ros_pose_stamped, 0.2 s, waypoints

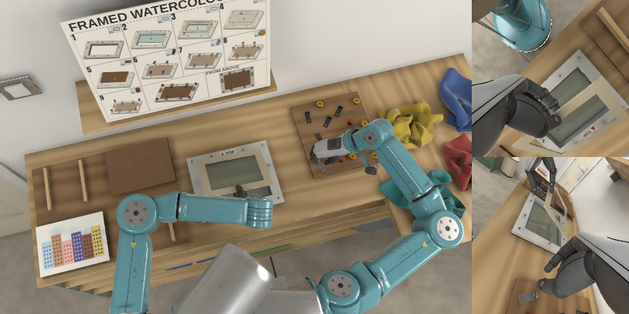R 478 -358 919, 0 1 -100, 35 94 0, 7, tips 15 31 125, 15 62 125, 6 44 74. L 449 -97 942, 87 0 -48, 48 0 87, 0, tips 17 -42 122, 26 -53 123, 4 -55 124. Base. Camera 97 1 2159, 35 -9 -93, -25 -97 0
right_pose: {position: {x: 0.4783, y: -0.3579, z: 0.9194}, orientation: {x: -0.179, y: -0.984, z: -0.002, w: 0.002}}
right_gripper: {position: 0.0067}
right_thumb: {thumb_x: 0.0149, thumb_y: 0.0311, thumb_z: 0.1246}
right_index: {index_x: 0.0155, index_y: 0.0619, index_z: 0.1254}
right_middle: {middle_x: 0.0063, middle_y: 0.0438, middle_z: 0.0742}
left_pose: {position: {x: 0.4487, y: -0.0974, z: 0.9419}, orientation: {x: 0.608, y: 0.610, z: 0.358, w: 0.360}}
left_gripper: {position: 0.0000}
left_thumb: {thumb_x: 0.0173, thumb_y: -0.0419, thumb_z: 0.1222}
left_index: {index_x: 0.0258, index_y: -0.0528, index_z: 0.1235}
left_middle: {middle_x: 0.0035, middle_y: -0.0550, middle_z: 0.1239}
base: {forward: 0.0000, left: 0.0000, turn_left: 0.000}

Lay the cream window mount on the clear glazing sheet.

right_thumb: {thumb_x: 0.0149, thumb_y: 0.0312, thumb_z: 0.1246}
right_index: {index_x: 0.0149, index_y: 0.0621, index_z: 0.1255}
right_middle: {middle_x: 0.0063, middle_y: 0.0437, middle_z: 0.0747}
left_pose: {position: {x: 0.4477, y: -0.0971, z: 0.9289}, orientation: {x: 0.608, y: 0.610, z: 0.358, w: 0.360}}
left_thumb: {thumb_x: 0.0196, thumb_y: -0.0673, thumb_z: 0.1090}
left_index: {index_x: 0.0201, index_y: -0.0380, index_z: 0.1164}
left_middle: {middle_x: 0.0044, middle_y: -0.0478, middle_z: 0.1204}
base: {forward: -0.0002, left: -0.0003, turn_left: 0.000}
